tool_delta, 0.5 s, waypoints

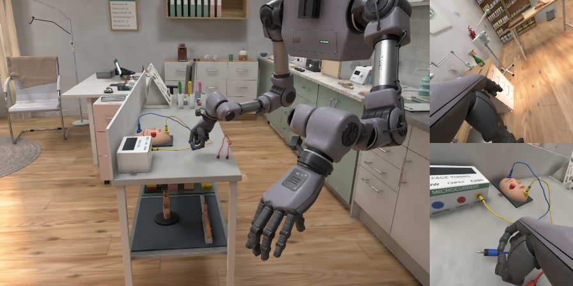R -70 506 1371, -5 94 -33, -57 24 79, 0, tips 15 38 108, 21 53 110, 5 45 63, -12 43 56, -28 40 51. L 122 375 555, 0 100 0, 84 0 55, 96, tips 15 12 123, 26 -105 124, 5 -106 125, -16 -106 122, -40 -102 103. Base. Camera 559, 0 33 94, 100 -1 0

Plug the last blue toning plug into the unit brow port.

R573488520507510568501t502509496i499491495m500499500r500499500l500500500 L500500500500500500500 B500500500
